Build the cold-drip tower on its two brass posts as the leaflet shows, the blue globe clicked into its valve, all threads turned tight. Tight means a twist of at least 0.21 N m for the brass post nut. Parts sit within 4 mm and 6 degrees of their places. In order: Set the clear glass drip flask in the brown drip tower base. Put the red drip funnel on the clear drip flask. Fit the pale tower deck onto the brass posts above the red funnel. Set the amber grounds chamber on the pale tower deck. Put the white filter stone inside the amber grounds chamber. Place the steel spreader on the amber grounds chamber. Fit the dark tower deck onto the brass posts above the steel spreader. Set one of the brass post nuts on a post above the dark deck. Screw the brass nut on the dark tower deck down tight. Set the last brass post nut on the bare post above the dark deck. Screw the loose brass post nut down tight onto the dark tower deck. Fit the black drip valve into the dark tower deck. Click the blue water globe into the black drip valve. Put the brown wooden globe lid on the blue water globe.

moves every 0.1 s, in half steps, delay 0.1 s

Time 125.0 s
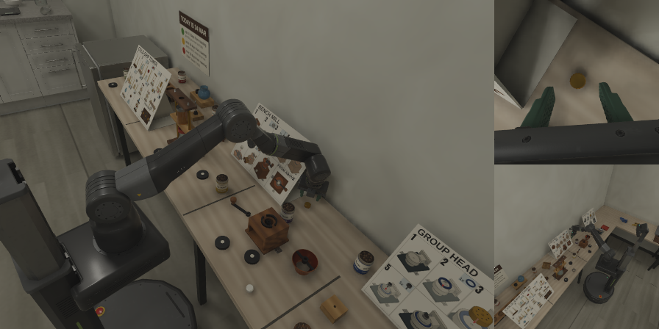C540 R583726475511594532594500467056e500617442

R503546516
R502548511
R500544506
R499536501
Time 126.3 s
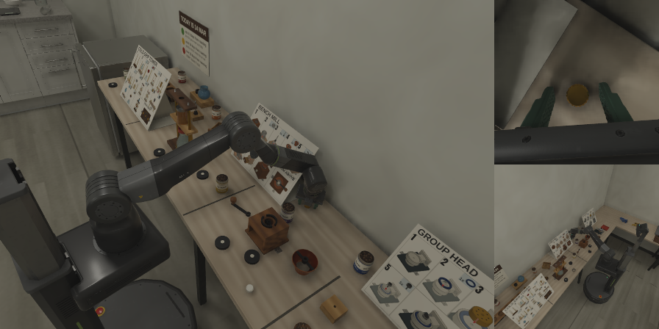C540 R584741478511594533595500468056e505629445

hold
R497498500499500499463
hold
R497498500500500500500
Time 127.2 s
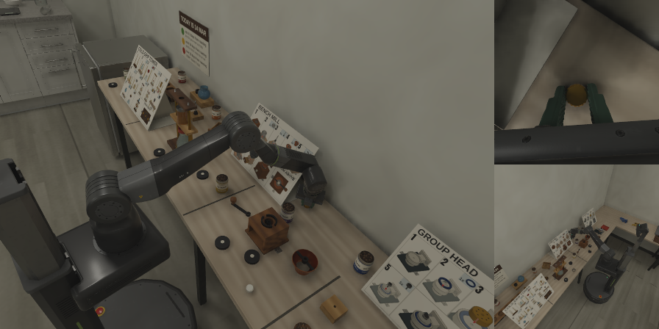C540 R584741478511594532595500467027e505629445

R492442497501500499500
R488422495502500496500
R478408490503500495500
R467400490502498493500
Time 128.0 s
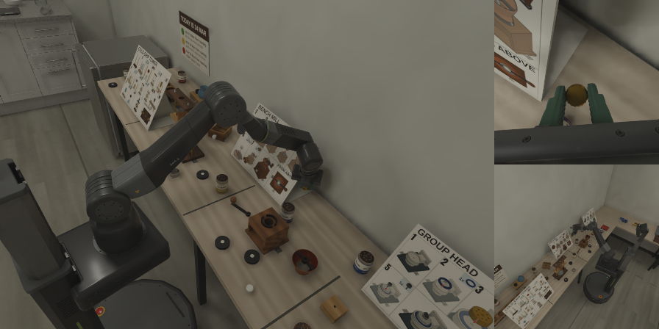C540 R576712476516592535595495468027e490601440

R416438530500498503500
R410448535
R407454538500498503500
R406458539500498503500
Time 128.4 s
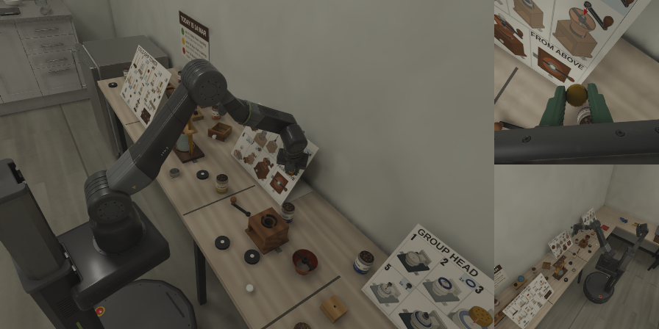C540 R557697482515592535595496469027e476587440

R404462540498498504500
R406466542498498504500
R406466542
R406466542500498503500
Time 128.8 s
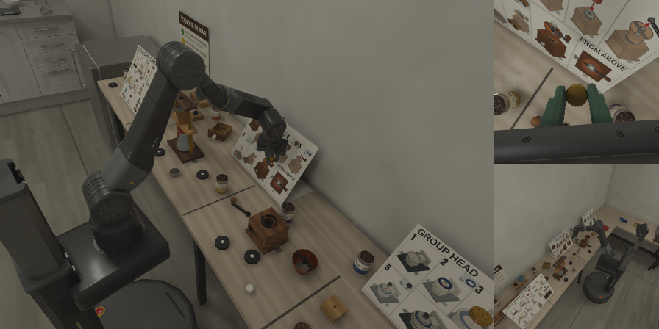C540 R538689490513593535595498470027e462577441

R406464542498496504500
R406466542
R406466542499498501500
R406464542499498501500
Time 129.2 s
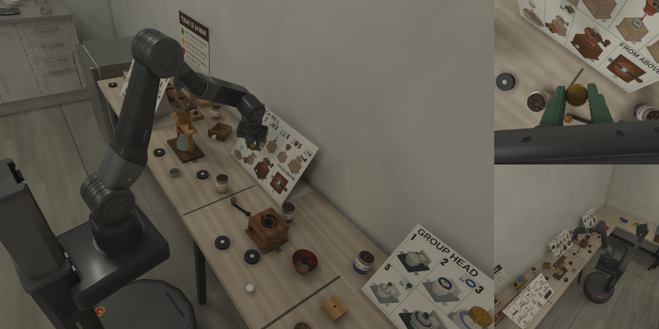C540 R518682500510594534596499472027e448570441

R406464542
R407464540
R409464542501498501500
R407464540
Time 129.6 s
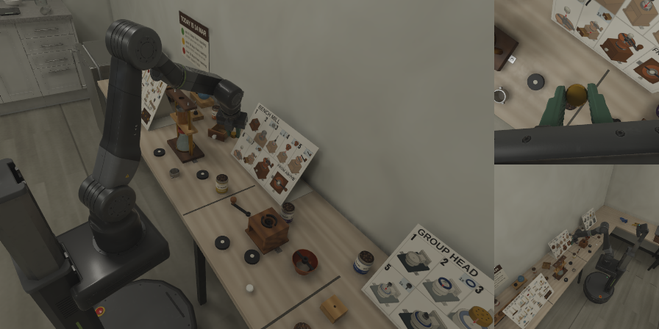C540 R498674509510594533596499473027e435566439

R407464540500498500500
R407464540500498500500
R409464542
R409462542501498501500
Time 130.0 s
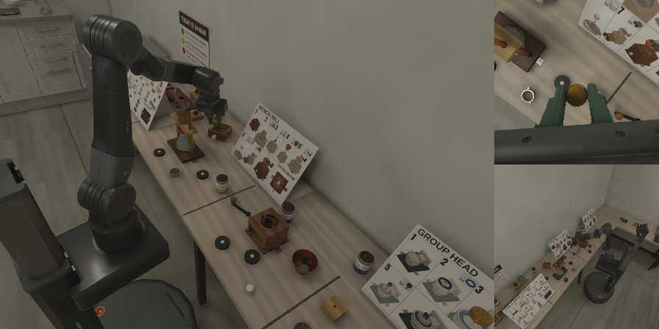C540 R481668517510594533597499474027e425563436

R407462540
R407462540501498501500
R410464543499496501500
R419468551
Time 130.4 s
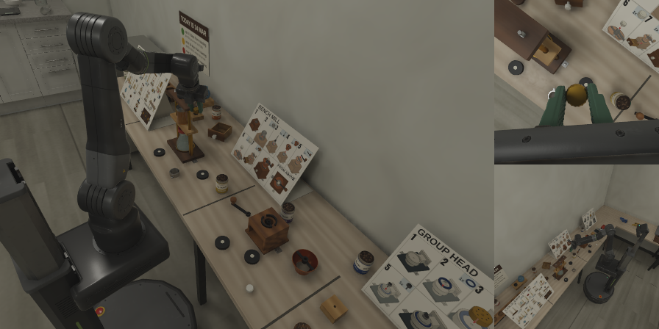C540 R458659527509594533597500475027e418561434

R447478564
R475488574
R497496578
R508500571
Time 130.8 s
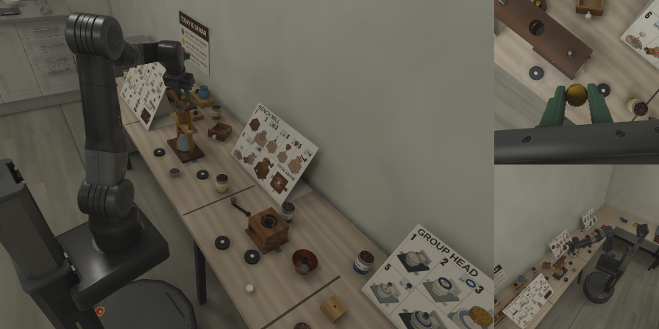C540 R446654541508594532597500476027e415563440

R510502553
R507500534
R505498514
R501498501
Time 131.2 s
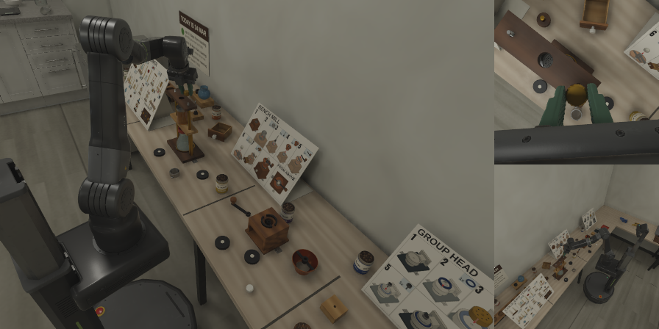C540 R447655553508594532597500476027e416568451

hold
hold
hold
hold
R502498493
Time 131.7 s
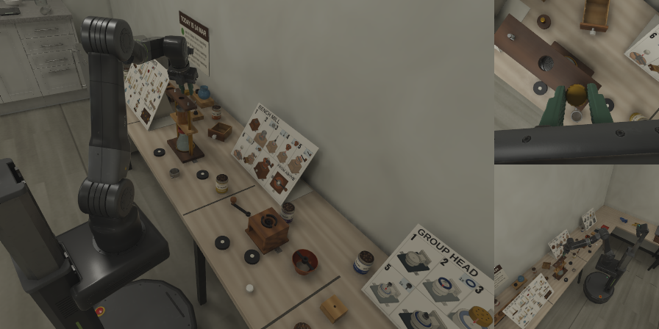C540 R448655554508594533597500476027e416568452

hold
R503498495
hold
hold
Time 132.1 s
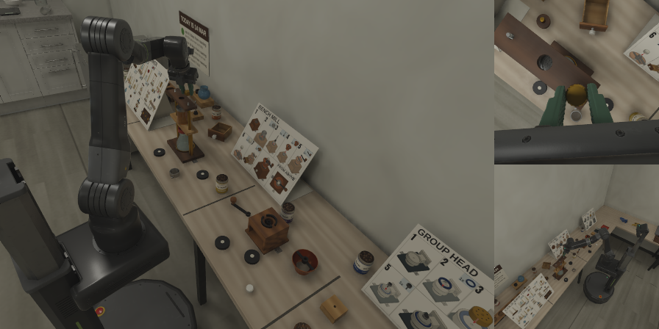C540 R448655553508594533597500476027e416568451

R500510497
R500524497501500499500
R500534497
R500534494
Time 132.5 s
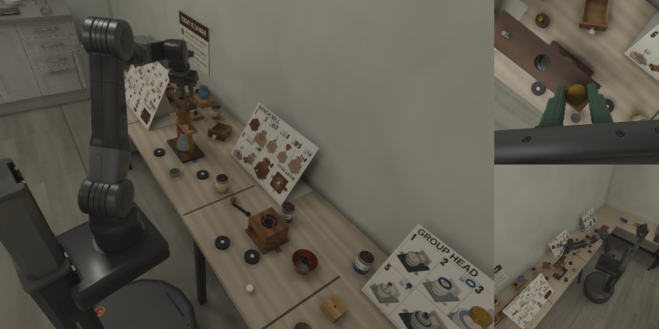C540 R448659553508594533597500476027e417568452

R500528497501500501500
R500522497
R500516497
R500512494
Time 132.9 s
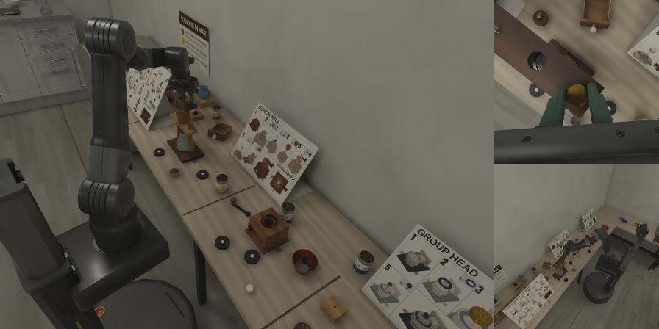C540 R448665553508594533597500476027e417569455

R499506496
hold
hold
R500502494500500500511
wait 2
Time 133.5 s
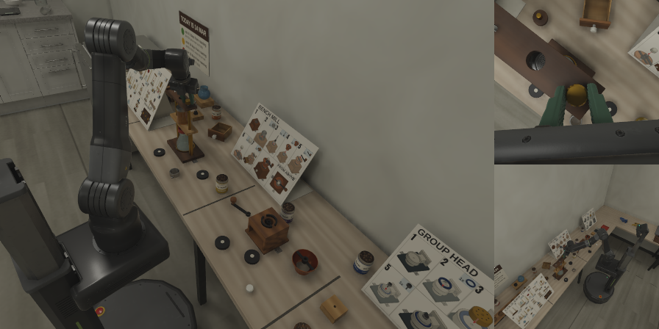C540 R448666553508594534597500476027e417569455

R500502497
R500498497496500501500
R500498497489500502500
R500498497481500503500
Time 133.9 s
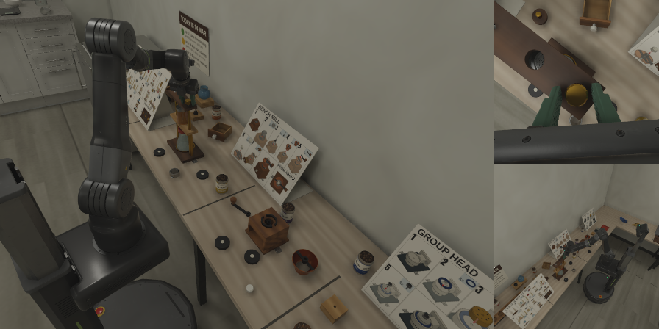C540 R448667553508594532597500476038e417570456

R499500496476500506500
R499500493473500506500
R500498494471500507500
R500498494474500507500
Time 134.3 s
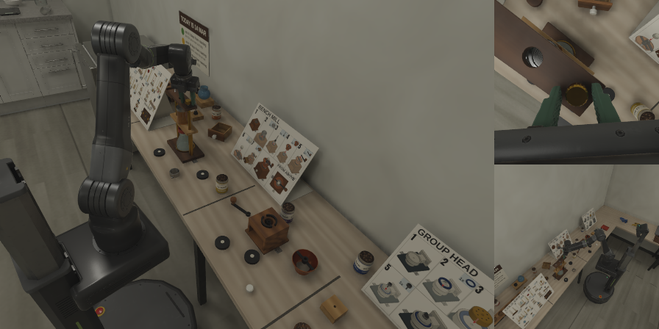C540 R448667553504599516597500476038e418573462

R500498494480500505500
R499498496487500504500
hold
hold
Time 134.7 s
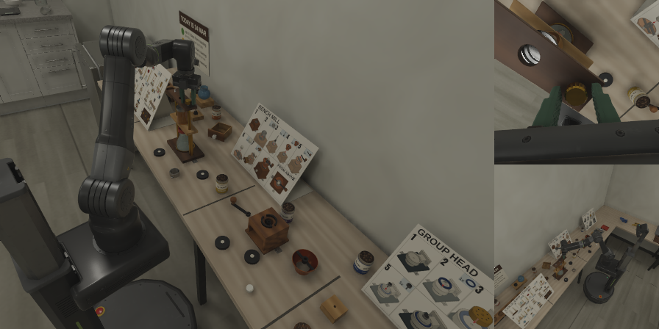C540 R448667552500600501597500476038e420578468

hold
R499498496500500500462
hold
R500498497
hold
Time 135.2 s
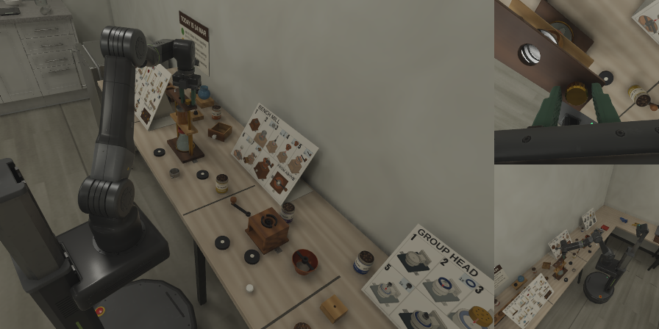C540 R448667552500600500597500476037e420578469

hold
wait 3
R500498497500544500500
R500498497500590500500
R500498497500608500500
